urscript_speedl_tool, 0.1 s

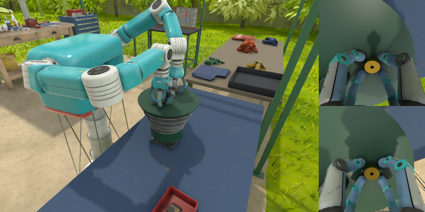R 14 411 679, 2 100 0, -98 2 20, 38, tips 0 -26 123, 25 0 123, 0 26 123, -26 0 123. L 78 410 788, 0 100 1, 20 0 98, 38, tips 0 25 123, 26 0 123, 0 -26 123, -26 0 123. Base. Camera 679, 1 54 84, 100 -1 0

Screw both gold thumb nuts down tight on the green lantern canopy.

speedl(in_tool([0.001, 0.000, 0.003, 0.00, 0.00, 0.19]), a=5) # right
rq_move(194) # right
set_thumb([0.000, 0.000, 0.000]) # right
set_index([0.000, 0.000, 0.000]) # right
set_middle([0.000, 0.000, 0.000]) # right
set_ring([0.000, 0.000, 0.000]) # right
speedl(in_tool([0.000, 0.000, 0.000, 0.00, 0.00, 0.15]), a=5) # left
rq_move(197) # left
set_thumb([0.000, -0.009, 0.000]) # left
set_index([0.000, 0.000, 0.000]) # left
set_middle([0.000, 0.000, 0.000]) # left
set_ring([0.000, 0.000, 0.000]) # left
set_base([0.000, 0.000, 0.00])
